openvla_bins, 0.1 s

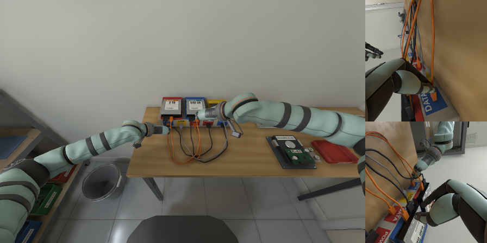R 85 -15 527, 0 10 100, -100 -7 1, 6, tips 13 26 105, 13 52 105, 6 37 62. L -82 34 636, 14 -14 98, -99 -8 13, 0, tips 14 -36 106, 14 -45 106, 5 -38 53. Base. Head 0 40. Camera 1350, 0 -67 -74

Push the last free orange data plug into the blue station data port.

128 128 129 128 128 128 17 128 128 128 128 128 128 128 128 128 128 129 126 128 128 128 0 128 128 128 128 128 128 128 128 128 128 128 128 128 128
